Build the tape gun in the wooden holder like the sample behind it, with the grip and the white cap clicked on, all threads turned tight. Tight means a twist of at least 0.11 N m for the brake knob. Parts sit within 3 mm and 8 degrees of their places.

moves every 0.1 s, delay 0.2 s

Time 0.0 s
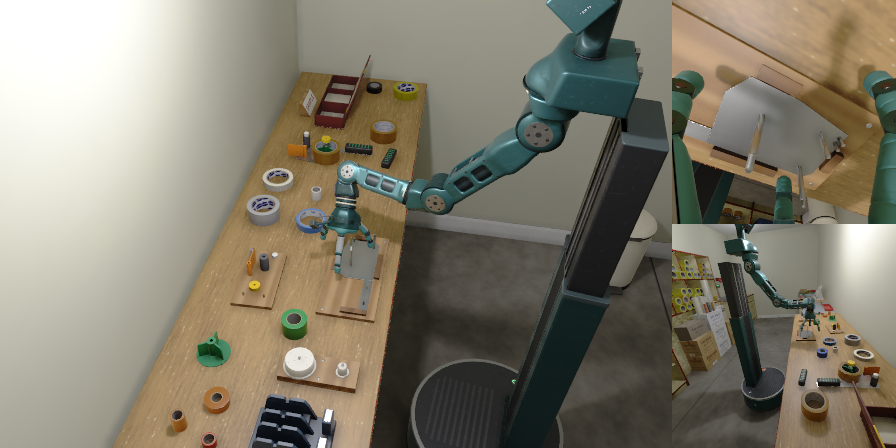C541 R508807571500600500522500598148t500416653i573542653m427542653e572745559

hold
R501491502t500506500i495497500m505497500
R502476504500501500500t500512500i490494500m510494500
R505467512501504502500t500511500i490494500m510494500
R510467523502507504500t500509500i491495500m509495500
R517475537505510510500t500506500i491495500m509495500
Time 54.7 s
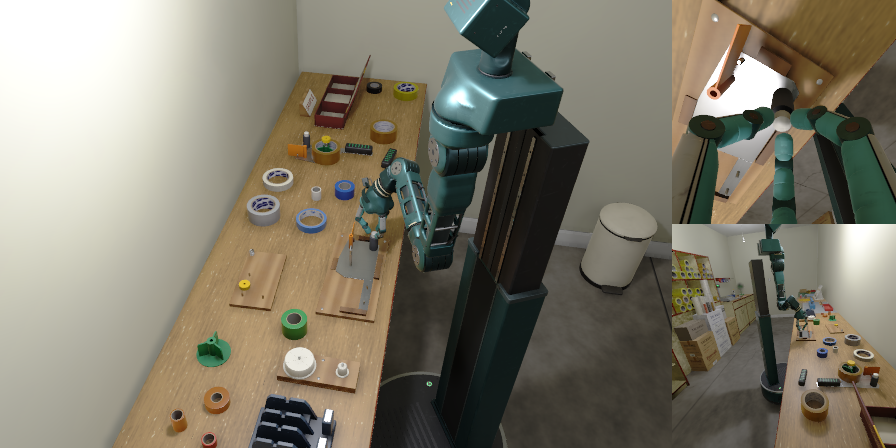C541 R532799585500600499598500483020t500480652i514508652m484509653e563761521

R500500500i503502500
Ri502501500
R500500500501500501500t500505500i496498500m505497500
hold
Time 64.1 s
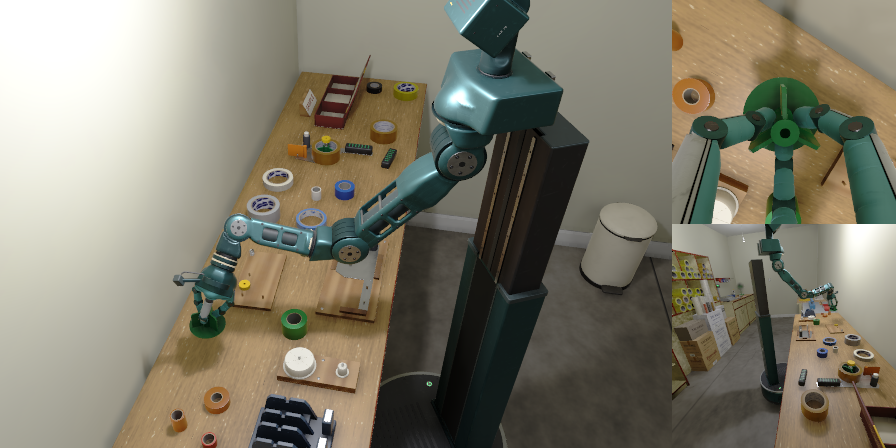C541 R424783487468594495516511598019t500483652i516509652m484509653e510741509

B500500505
B501500514
B501500525
B501500535
R500500498 B501500545
B502500553
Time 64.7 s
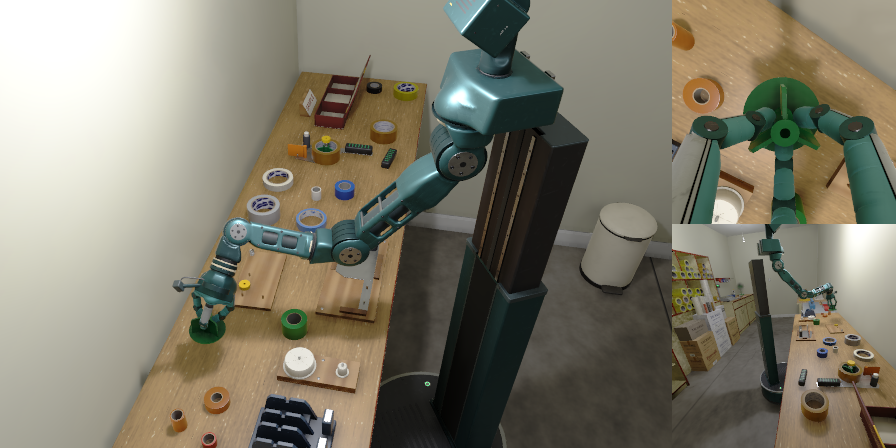C541 R425783479468594493511511599019t500483652i516509652m484509653e510741504

B502500560
R500499499 B502500566
R500499499501499500500 B503500571
B503500575
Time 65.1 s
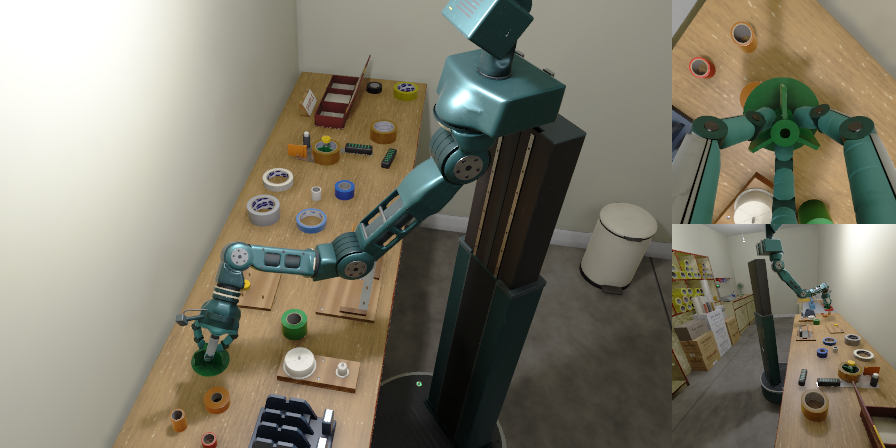C541 R431783456469594488497511599019t500483652i516509652m484509653e512741494

R501500499500500500500 B503500578
B503500581
B503500581
B503500580
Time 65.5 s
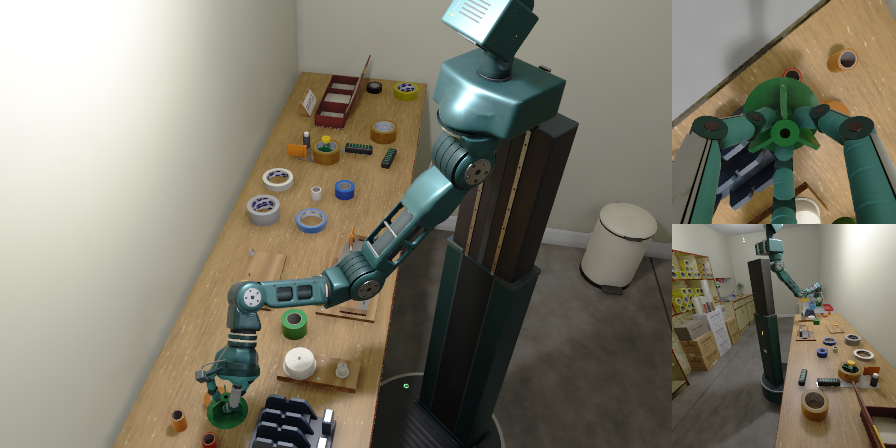C541 R447783423473595482474510596019t500483652i516509652m484509653e517741478

B503500577
Rm508494495 B502500573
Rm508494495 B502500568
Rm508494495 B502500563
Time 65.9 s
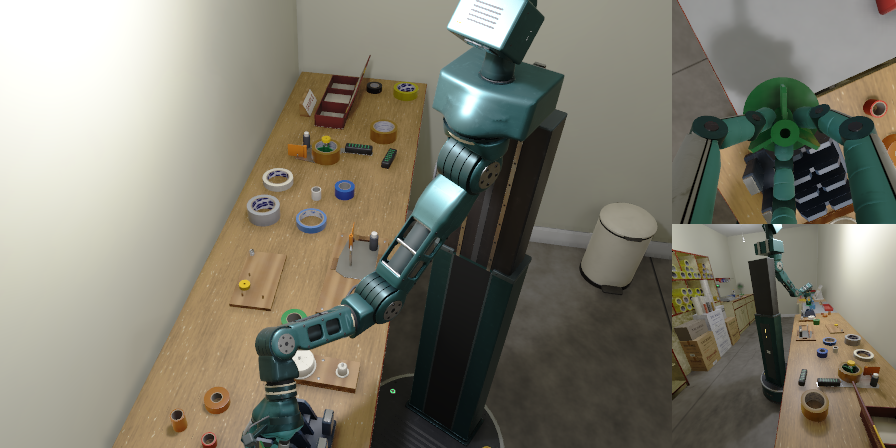C541 R476783389478595476449510586019t500483652i516509652m484509653e530741459

Rm508494496 B502500555
R499500501m508494496 B502500547
Rm508494496 B502500538
Ri493495497m508494496 B501500529
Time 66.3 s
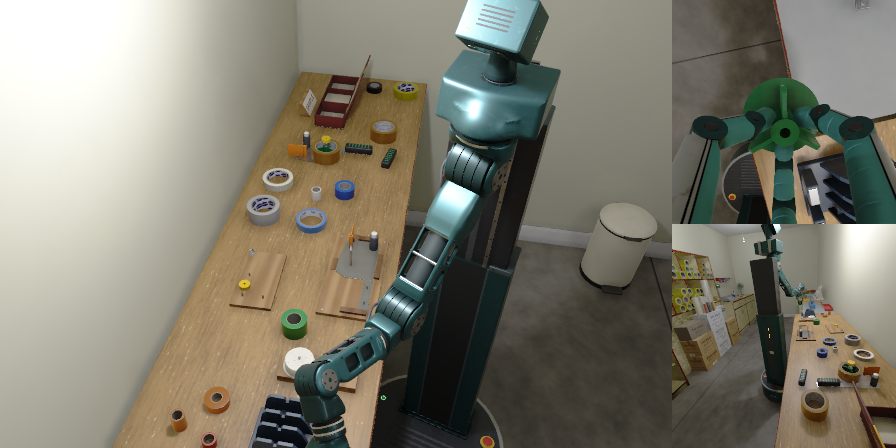C541 R500783371483595472435510575019t500483652i516509652m484509652e540741450

Rm508494496 B501500518
R499499501m508494496 B500500508
R498499501m508494496 B497500500
Rm508493495 B491500496
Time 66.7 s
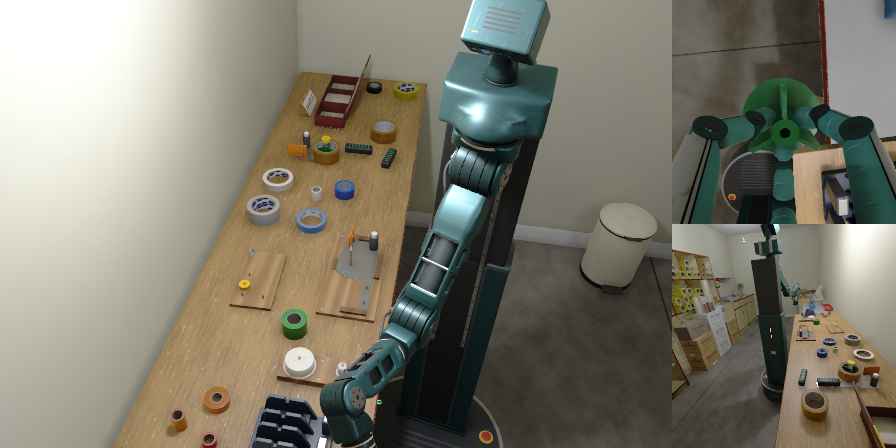C541 R511783365485595471429510570019t500483652i516509652m484509652e543741448

Rm508493495 B482500493
Rm508493495 B474500490
Rm508494496 B466500487
Rm508494496 B460501485
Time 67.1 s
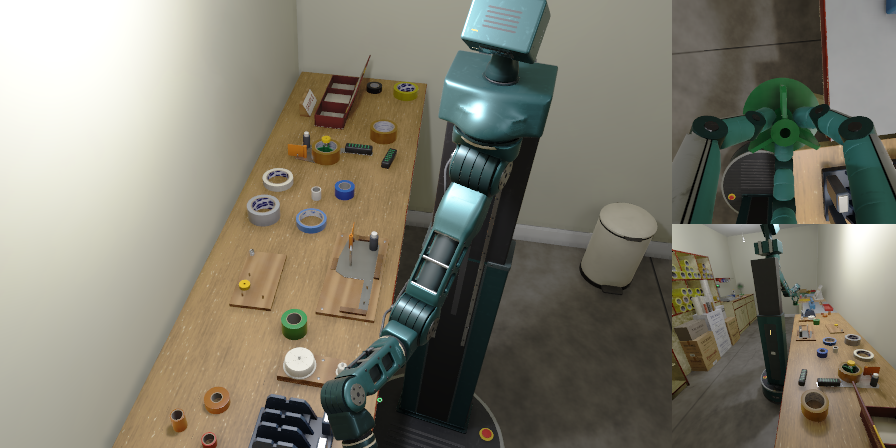C541 R510784368485595471430510570019t500483652i516509652m484509652e544741452

Rm508494496 B453501483
Rm508493496 B447501482
Rm508493496 B442501481
Rm508493496 B438501479
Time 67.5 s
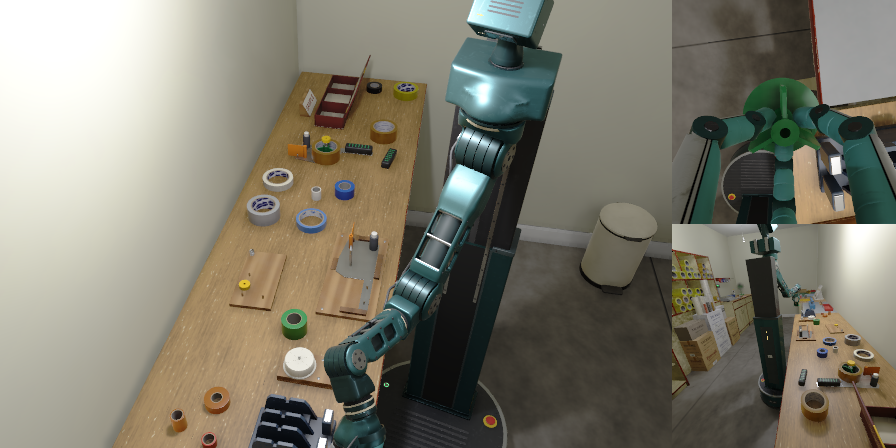C541 R510783391484595472433511574019t500483652i516509652m484509652e549741475

Rm508493496 B434502478
Rm508493495 B431502476
Rm508493495 B430502477
Rm508493495 B429502478
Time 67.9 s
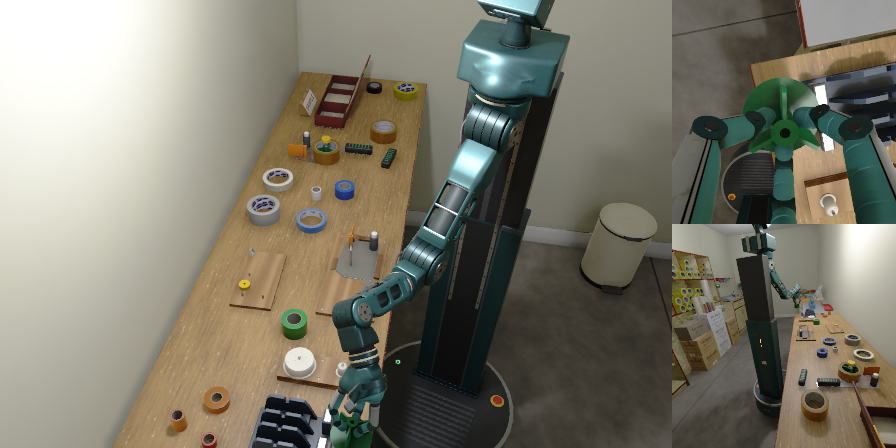C541 R512783418482595473438511577019t500483652i516509652m484509653e554741496

R500500500m507493496 B429502477
Rm507493496 B430502477
Rm507493496 B432501478
Rm507493496 B434501479
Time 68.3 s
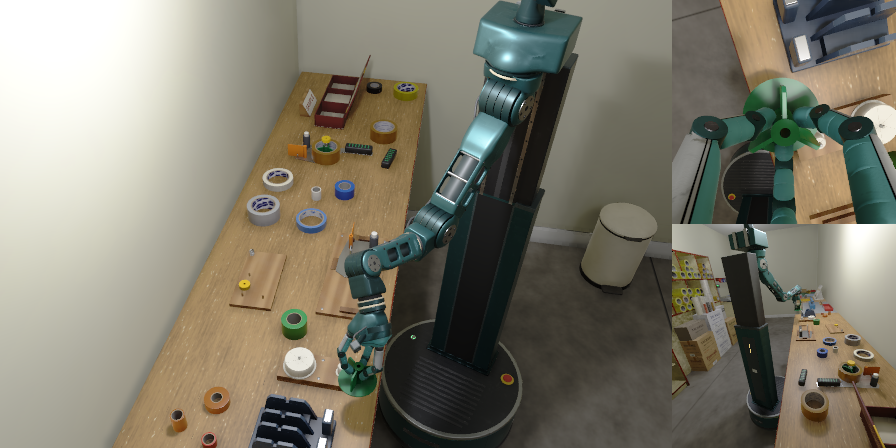C541 R517783452480595474443511582019t500483652i516509652m484509652e565741527

Rm507493496 B439501479
Ri493495496m507493496 B443501479
Ri493495496m507493496 B449501482
R500501498i493495496m507493496 B455501485
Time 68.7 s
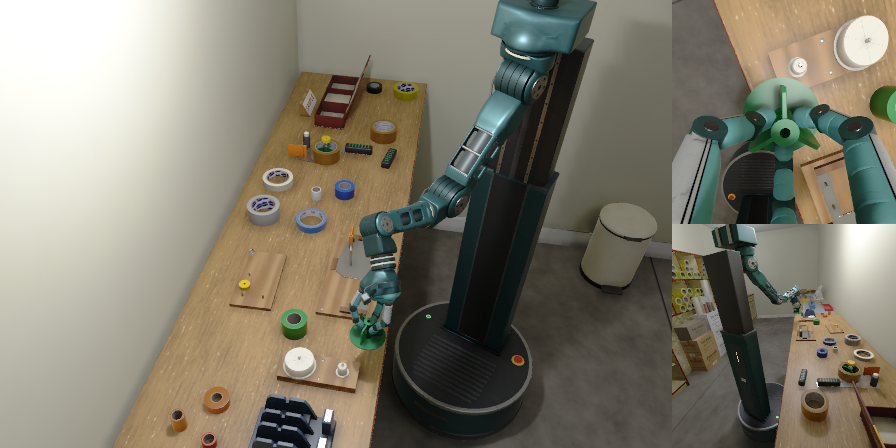C541 R524783483478594475449511585019t500483652i516509652m484509652e576741555

Ri494495497m507493496 B461501488
Ri494495497m507493496 B468501490
Ri494495497m507493496 B476500493
Ri494495497m507493496 B484500496
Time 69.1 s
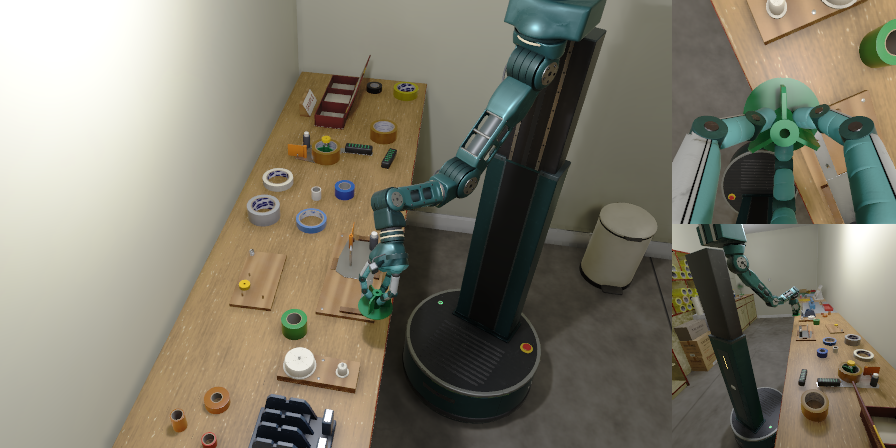C541 R529783505477594476453511588019t500483652i516509652m484509652e586741574

Ri494495497m507493496 B492500497
Ri494495497m507493496 B498500493
Ri494495497m507493496 B500500482
Ri494495497m507493496 B500500465
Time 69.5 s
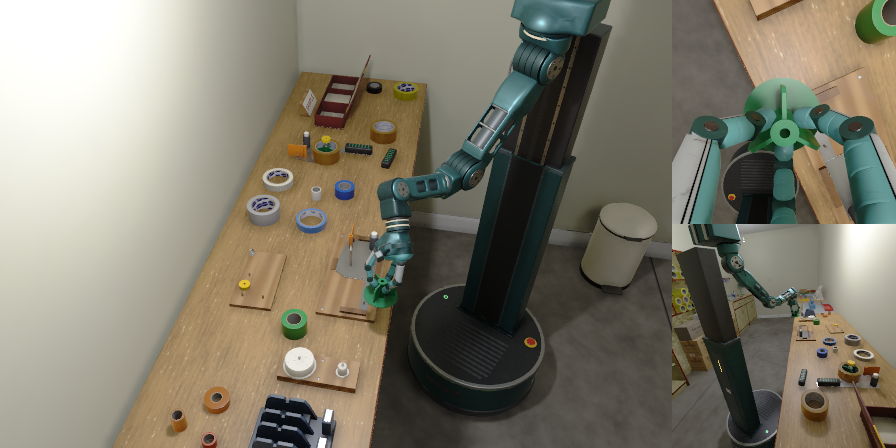C541 R533783513477594477455511588019t500483652i516509652m484509652e589741581

R499499502i494495497m507493496 B500500450
Ri494495497m507493496 B500500439
R499499502m507493496 B500500433
R499500501m507493496 B500500432
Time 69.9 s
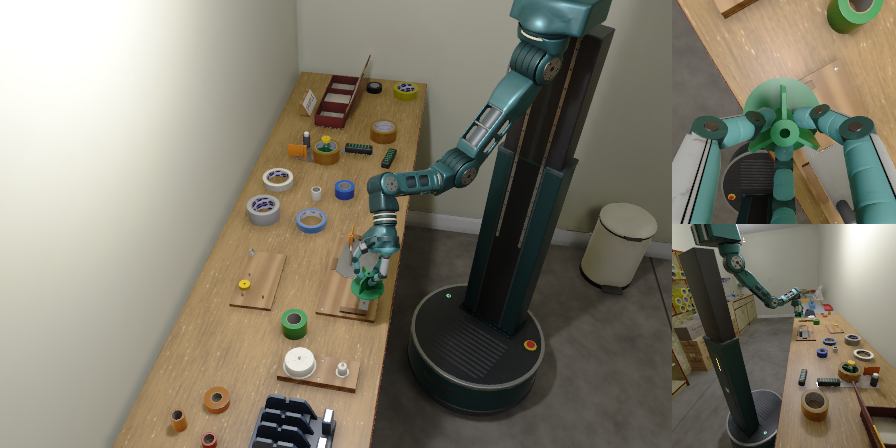C541 R519783526474595480465510593019t500483652i516509652m484509652e583741589

R499500500500501500500m507493496 B500500435
R500500499m507493496 B500500442
Rm507493496 B500500453
Ri494496497m507493496 B500500468
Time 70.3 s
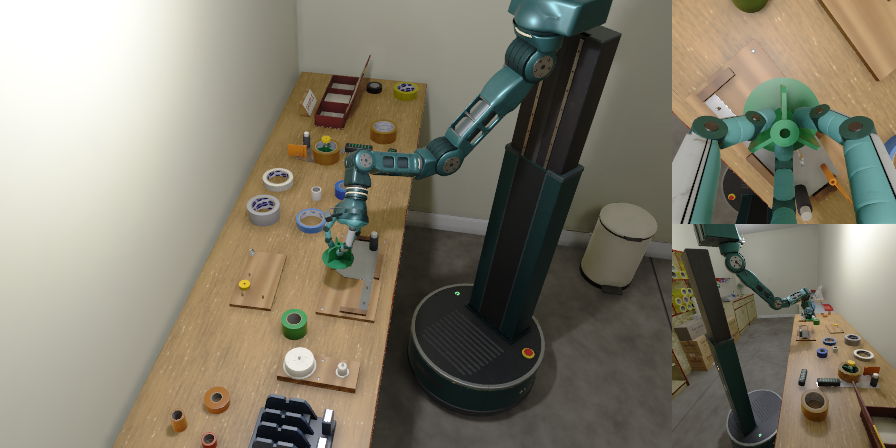C541 R503783551471595485483511598019t500483652i516509652m484509652e578741600

R501500499i494496497m507493496 B500500484
R502500497500499500500i494496497m507493496
Ri494495497m507493496
Ri494496497m507493496
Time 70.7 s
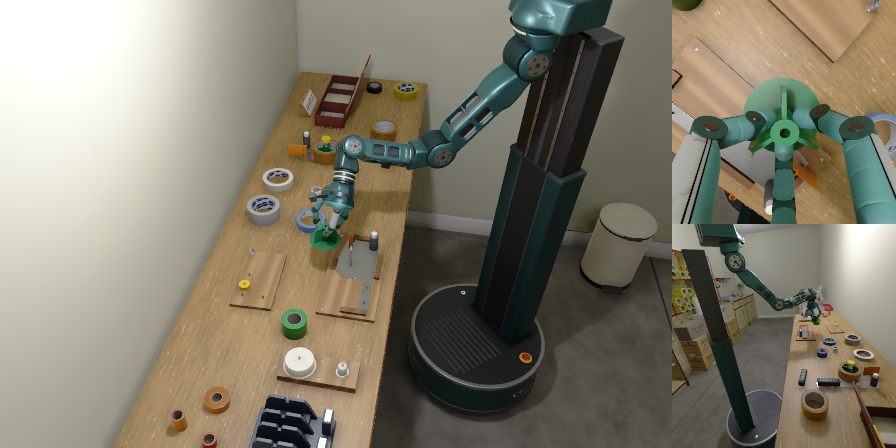C541 R495783567470594488493511599019t500483652i516509652m484509652e575741607

Ri494496497m507493496
Ri494496497m507493496
Ri494496497m507493496
Ri494496497m507493496
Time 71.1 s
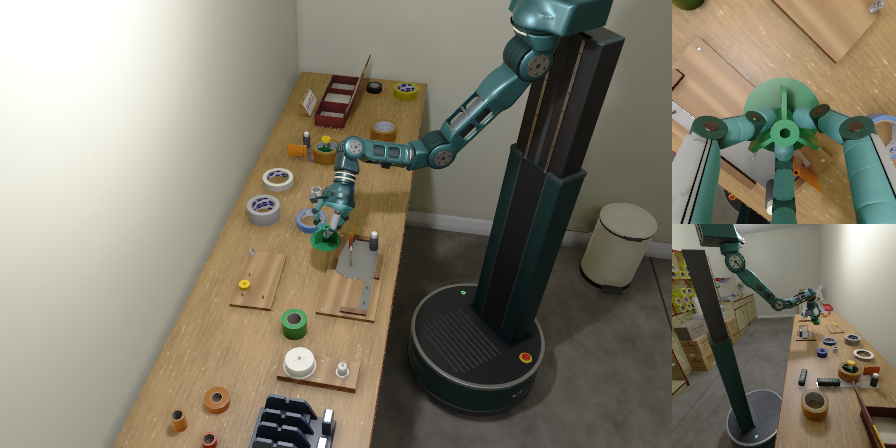C541 R496783566470595487492511599019t500483652i516509652m484509652e575741607

Ri494496497m507493496
Ri494496497m507493496
Ri494496497m507493496
R506497500500498500500i494496497m507493496
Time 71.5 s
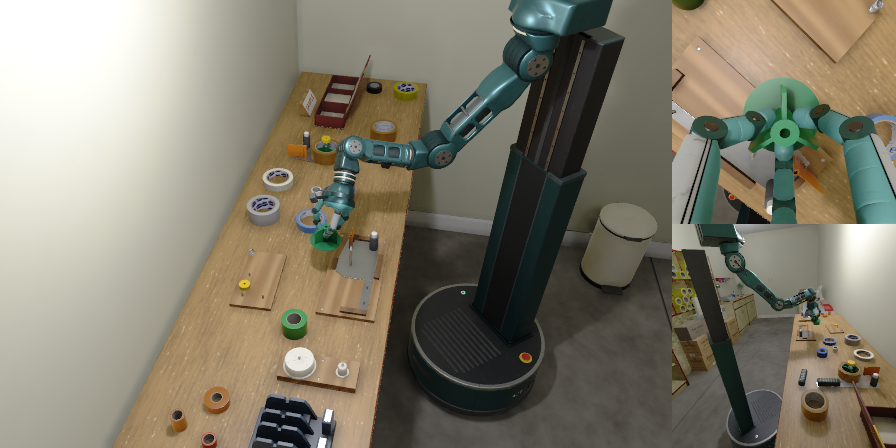C541 R496783566470594487492511599019t500483652i516509652m484509652e575741607

R513494501501494501500i494496497m507493496
R521495501500490501500i494496497m507493496
R527498501499488500500i494496497m507493496
R529501501499487499500i494496497m507493496
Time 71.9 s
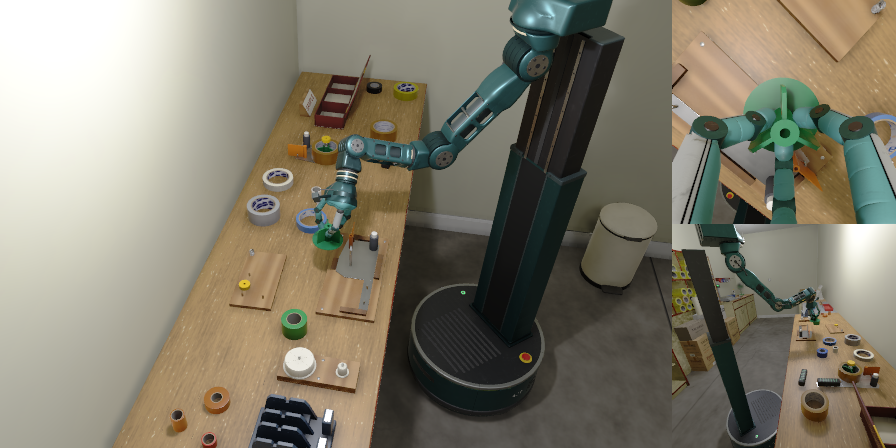C541 R499782566470594486486510599019t500483652i516509652m484509652e578744608

R527503501499488499500i494496497m507492496
R520506501500490500500i494496497m507492496
R513511500500493500500i494496497m507492496
R507510500i494496497m507492496
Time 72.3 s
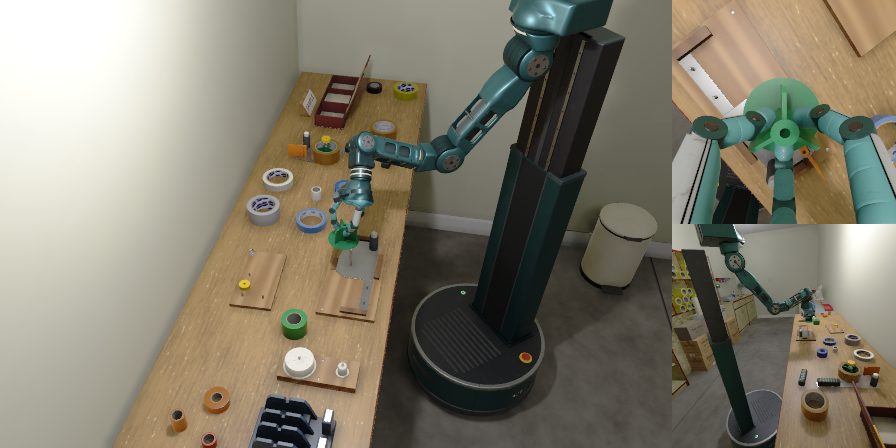C541 R510782566473594480471512595019t500483652i516509652m484509652e582747609

R503506500i494496497m507492496
R500502500i494496497m507492496
R500501500i495496497m507492496
Ri495496497m507492496
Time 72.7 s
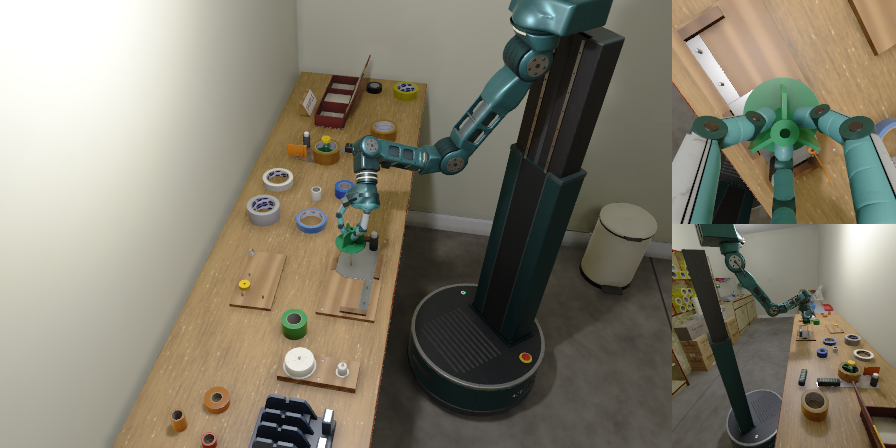C541 R514786566474594478465511593019t500483652i516509652m484509653e585749610

Ri495496498m507492496
Ri495496498m507492496
R500501499502500498500i495496498m507492496
R499502498504500495500t500505497i497497498m505494497
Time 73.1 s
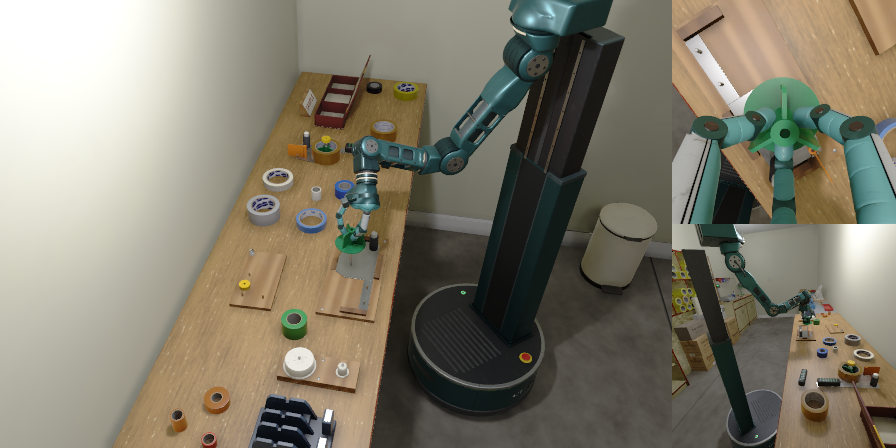C541 R514786566474594478465512593020t500483652i516509652m484509653e585749610

R499504498503500496500i497497498m505494497
R500506500i497497498m505494497
R501507500i497497498m505494497
R500506500500500500500i497497499m505494497
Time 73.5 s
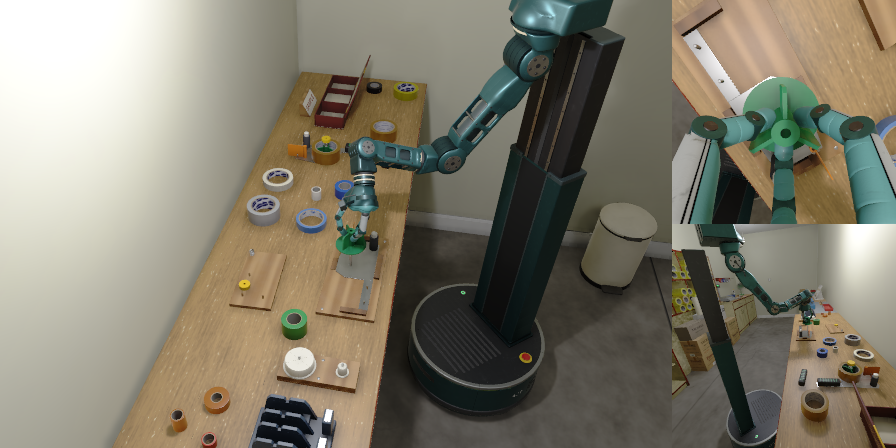C541 R514787565478596482465510593020t500483652i516510652m484509653e583747609

R500504500t500505498i497497499m505494497
Ri497497499m505494497
Ri496497498m505494497
Ri496497498m505494497
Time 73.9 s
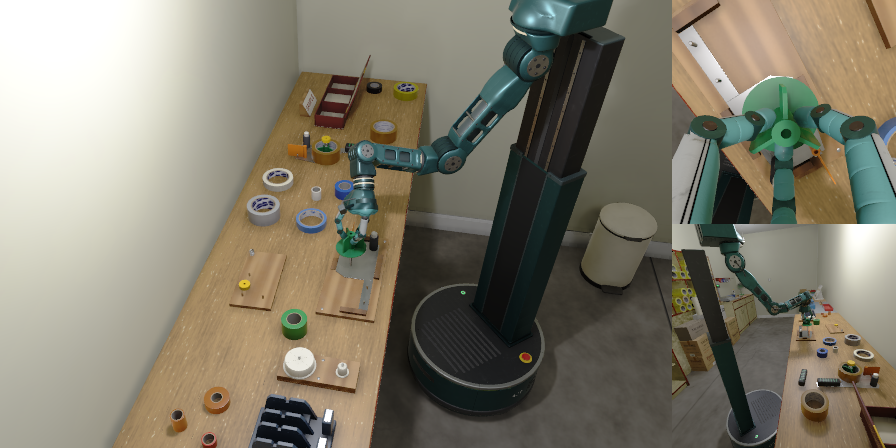C541 R514790566479596482465510593020t500483652i517510652m484509653e583747609

Ri496497498m505494497
R501507500i496497498m505494497
R501518500i496497498m505494497
R500524500i497497498m505494497
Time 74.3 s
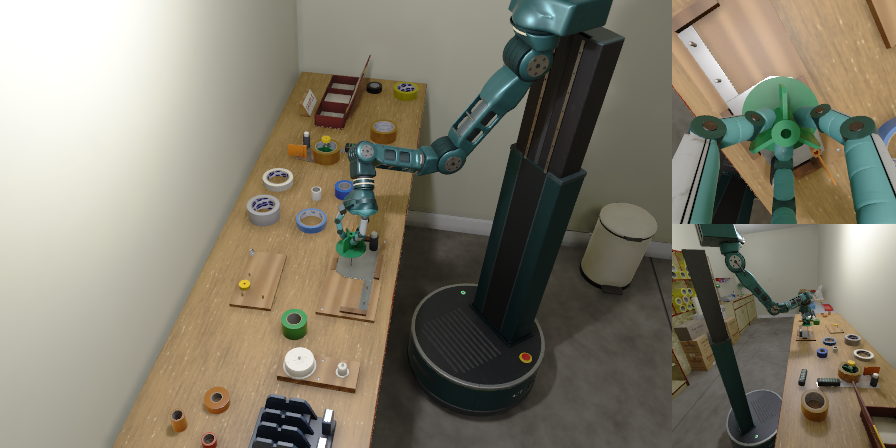C541 R514790565478596482465510593020t500483652i517510652m484509653e583748609

R500526500i497497498m505494497
R500526500i497497498m505494497
R500525500i497497498m505494497
R500519500i497497499m505494497
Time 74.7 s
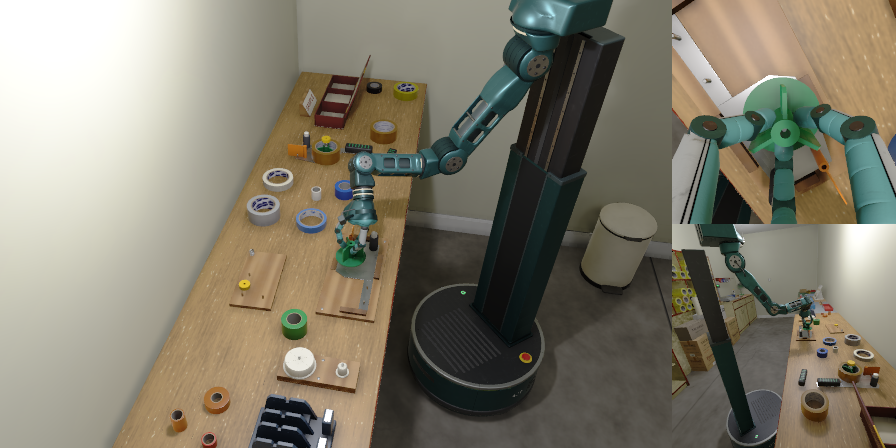C541 R514800566479596482465510593020t500483652i517510652m484509652e584748609

R500513500i497497499m505494497
R500507500i497497499m505494497
Ri496496498m505494497
R500500500i496496498m505494497
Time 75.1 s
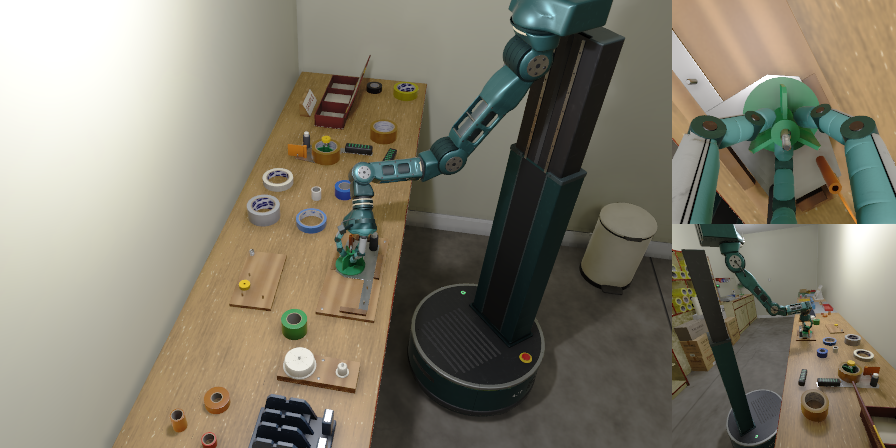C541 R514808566479596482465510593020t500483652i517510652m484509652e584748609

Ri496496498m505494497
Rt500505499i497497499m505495498
Rt500502499i499499499m502498499
Rt500500499i501500500m499500500
Rt500499500
Rt500498500i502501500m499501500
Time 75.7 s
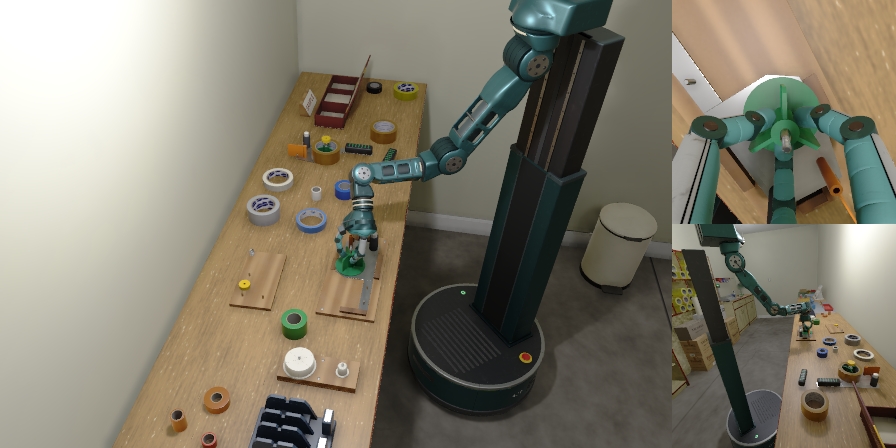C541 R514808566478596482465510593021t500482652i517510652m483510653e584748609

R500489500t500498500i502501500m498501500
R500475500t500496500i504502500m497502500
R500468501t500490500i508505500m491505499
R501468503t500485500i513507500m487507499
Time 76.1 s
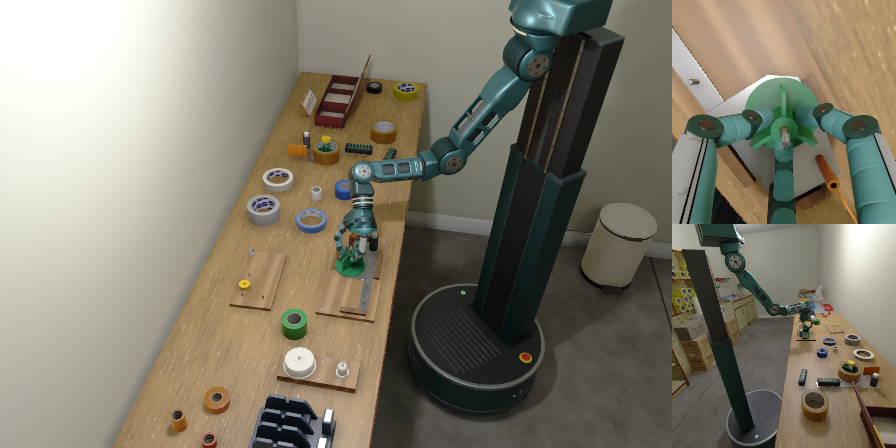C541 R514805566478596482465510593025t500480652i519511652m482510653e584748609

R504475513500502500500t500482500i516509500m484509499
R507486527500505500500t500486500m487508500
R511494543501509501500
R514497554502511503500t500496500
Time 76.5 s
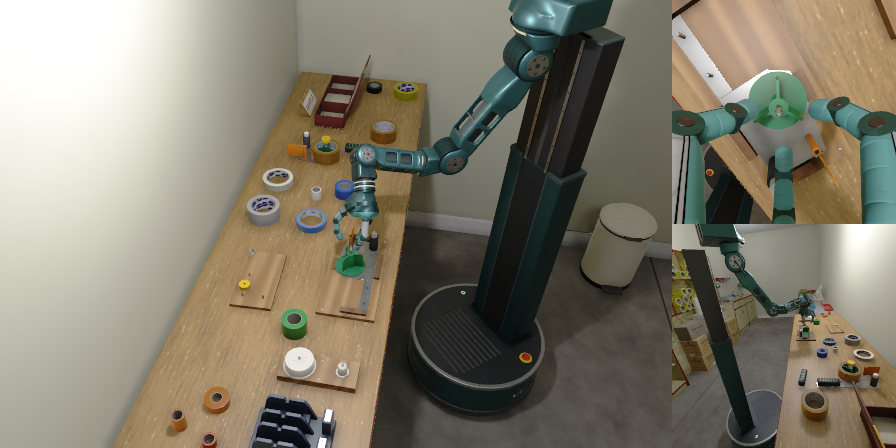C541 R515793571477596483468510594062t500460652i534520652m466519652e586750612

R516499560503513505500
R516500561504514505500
R516500561503515504500
R515500561502516501500i501500500
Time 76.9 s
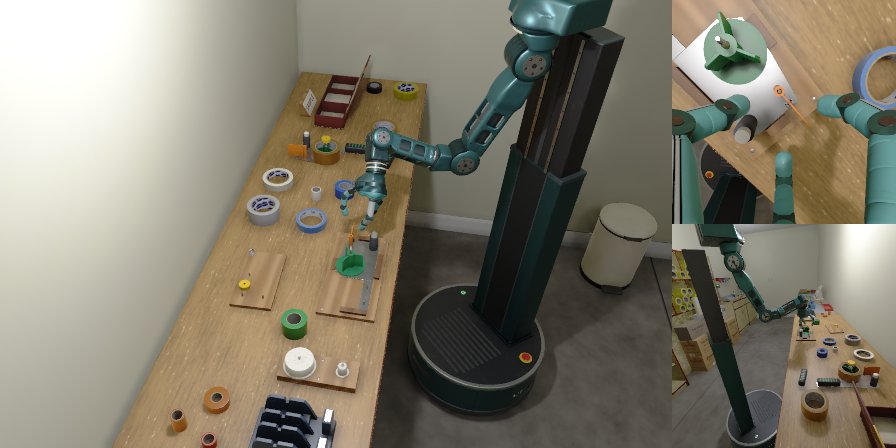C541 R522792597469595491486505599069t500457652i537521652m463521652e600757620

R515501561501517500500
R514501561501517499500
R515501561501517499500
R515500561501518499500
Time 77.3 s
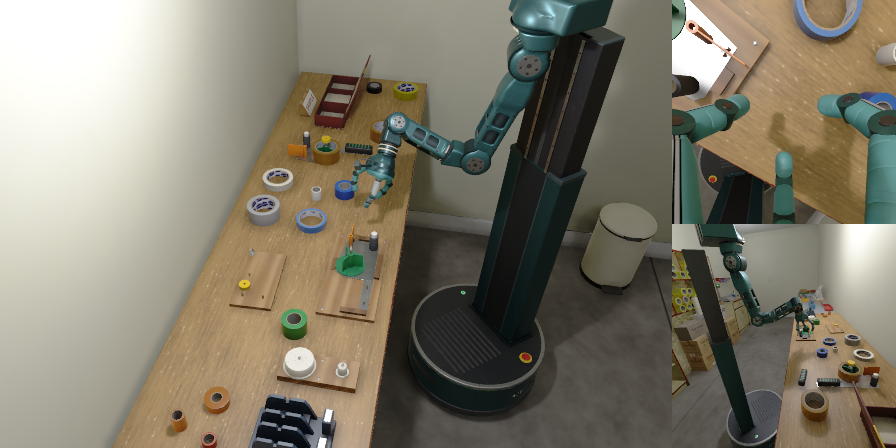C541 R528792620467594499508504600070t500457652i537522652m463521652e608759624

R515500561501519500500
R514501561501518500500
R514502562501518500500
R514503562501518499500
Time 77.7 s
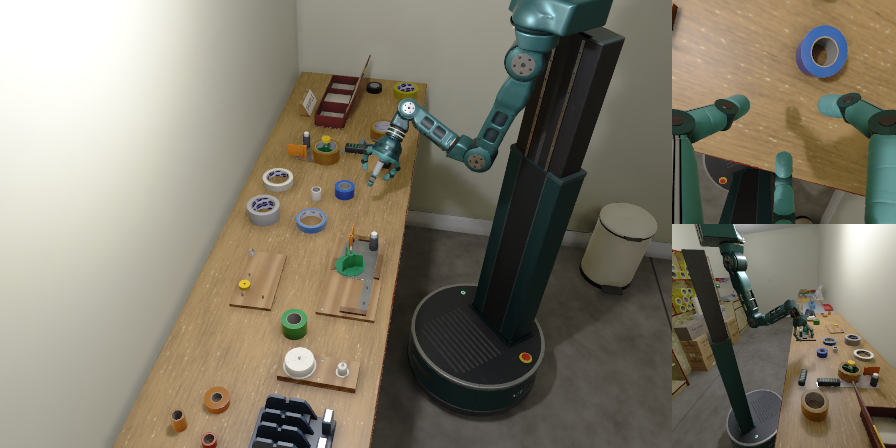C541 R534792647468594508534504594070t500457652i537522652m463522652e613760629

R514504562499518496500
R514505562496517492500
R513507562493516488500
R512510562490515485500
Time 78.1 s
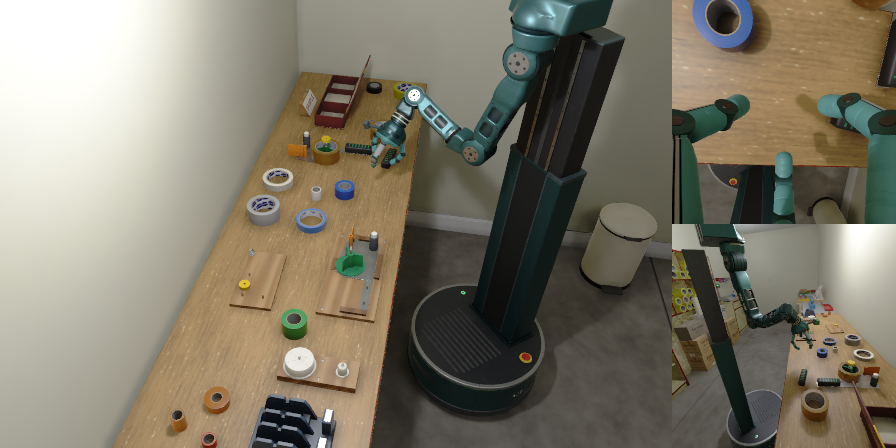C541 R542794677477596513560503580070t500457652i537522652m463522652e610758639

R512515557490513486500
R511519550492511490500
R508522534496508494500
R505522517499504497500
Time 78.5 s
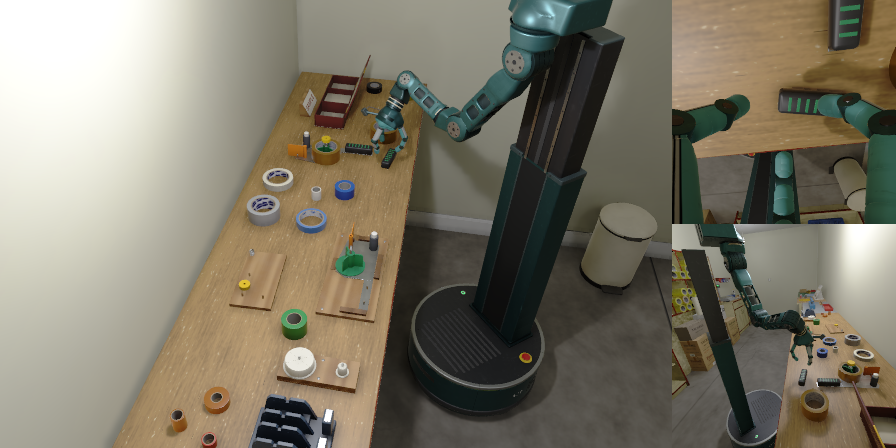C541 R548800702498600501575501566070t500457652i537522652m463522652e601747659

R503516505
R501507501
hold
hold
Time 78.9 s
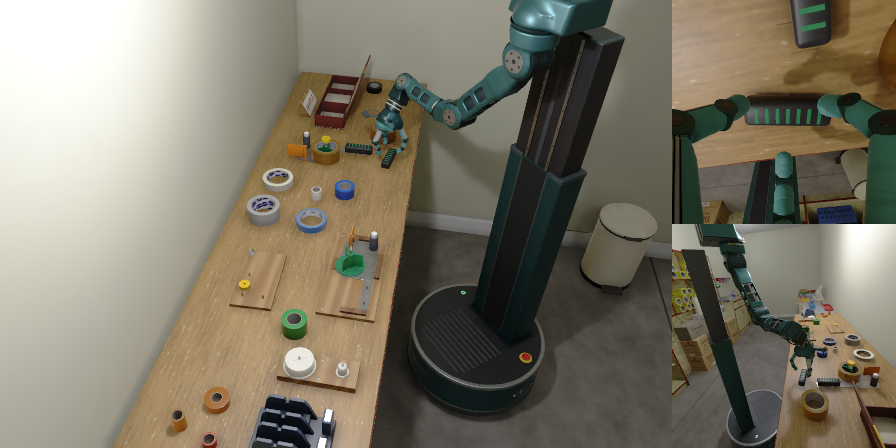C541 R549807706500600500577500563070t500457652i537522652m463522652e600745663

R500508501500501500500
R500516502
R500519502
R500518501
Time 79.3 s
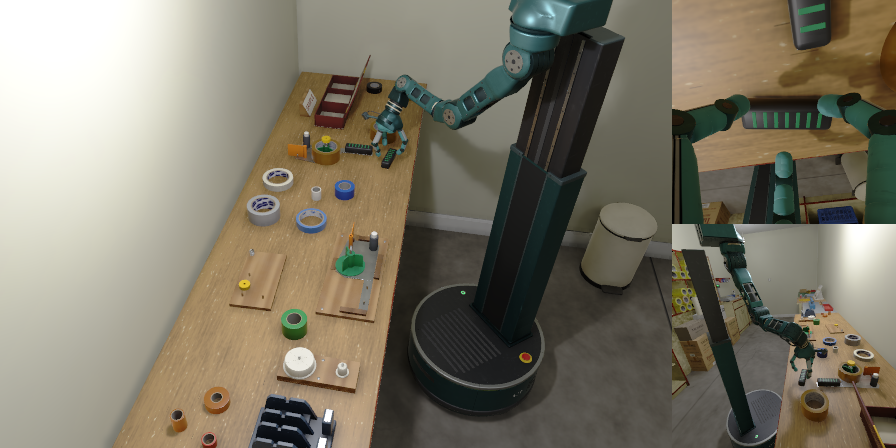C541 R549809707500600500578500563070t500457652i537522652m463522652e600744663

R501516500
R501512500
R500506500
hold
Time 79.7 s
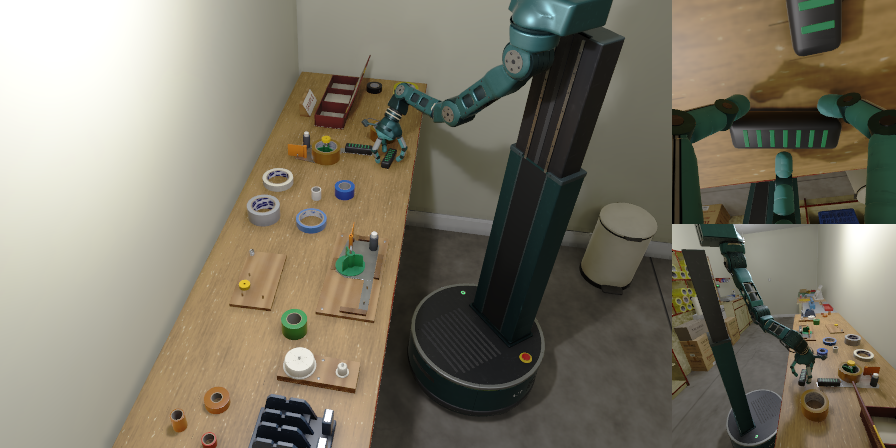C541 R549817707501600500578500563070t500457652i537522652m463522652e599743665

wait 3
Rt500505500i495497500m504497500
Rt500511500i491495500m509495500
Rt500512500i490494500m510494500
Rt500511500i491495500m510494500
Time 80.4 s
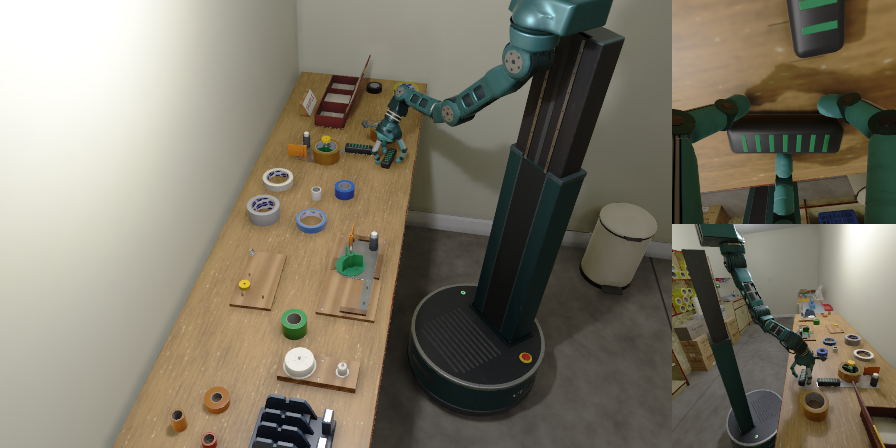C541 R549817707500600500578500563066t500459652i536521652m464521652e599743665

Rt500503499i495497499m505497499
Rt500501500i499500500m501500500
Rt500502499i498499499m502499499
Rt500508498i492495497m509495497
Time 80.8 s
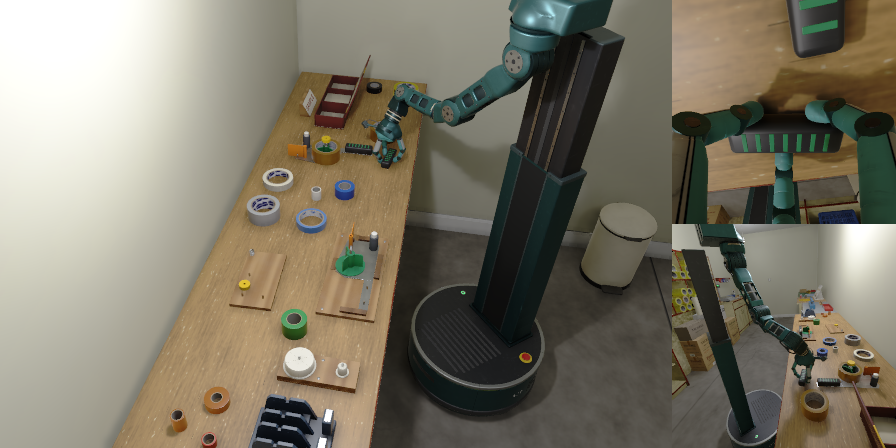C541 R549817707500600500578500563045t500469652i527515652m473516652e599743665

Rt500512496i485491494m516491494
Rt500513496i484491494m518490493
R500491499m517490493
R500477497m518490493
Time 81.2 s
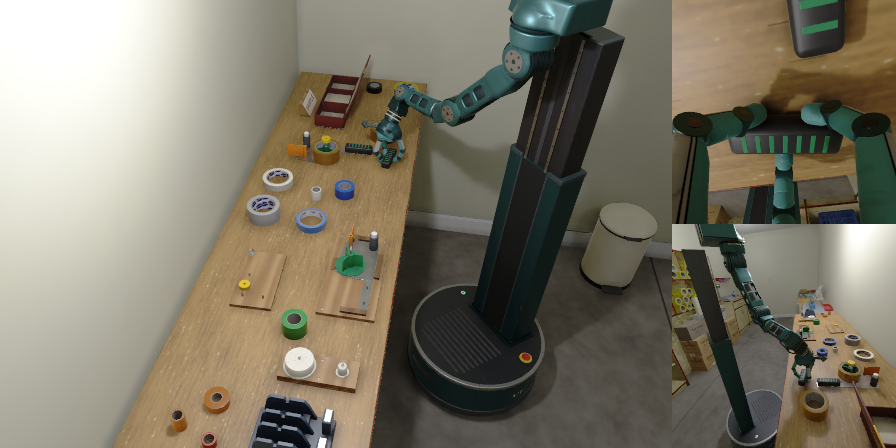C541 R549818707500600500578500563039t500474651i523513651m473515652e599743665

R498467489501501502500
R496462475502501503500
R495465461505500506500
R494472452508499510500
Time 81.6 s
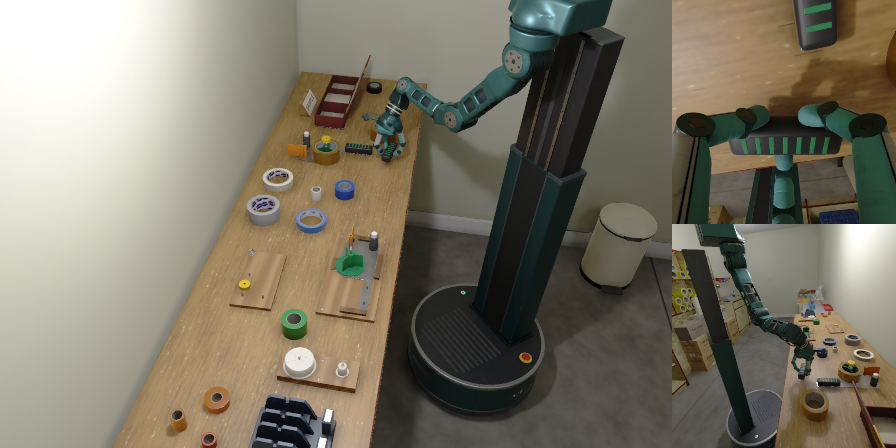C541 R549807704498600501578501562036t500476651i521512650m473516652e601746662

R494478445509499513500t500507498i490494496m517490494
R493482439508498515500
R492486436505497514500t500506498i491495496m516491494
R491490435501496509500t500505498i493496497m515491494
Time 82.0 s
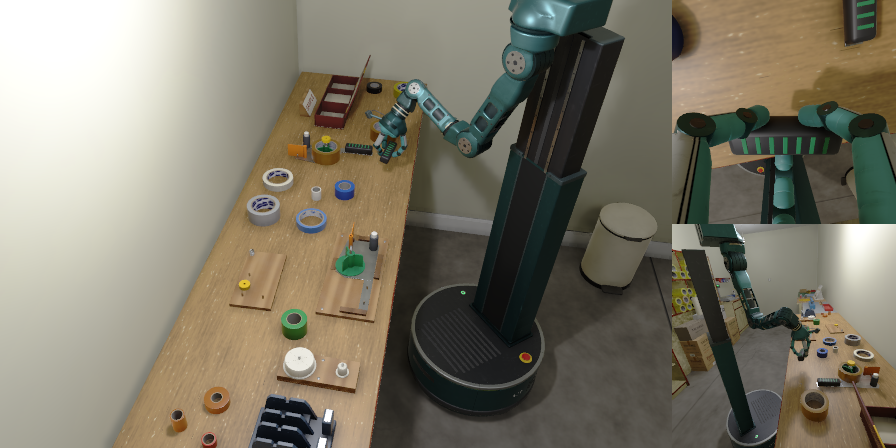C541 R545795683483598513577505563036t500476651i521512650m473516652e610757643

R490492435497495505500t500502499i495498499m512493496
R489494436495494503500t500501499i497499499m510494496
R489496436495494501500t500501500i498499499m509495497
R490498435495493501500i497499499m510494497
